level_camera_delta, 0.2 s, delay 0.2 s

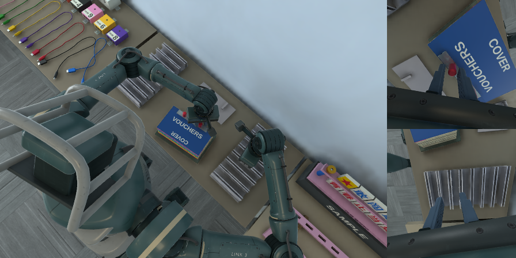R 215 849 201, -8 100 6, 57 0 82, 31. L 68 936 345, 0 100 0, -99 0 -11, 24. Base. Camera 1807, 4 95 32, 100 -4 0

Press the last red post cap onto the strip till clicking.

R500500500 L485469514500500500516 B500500500
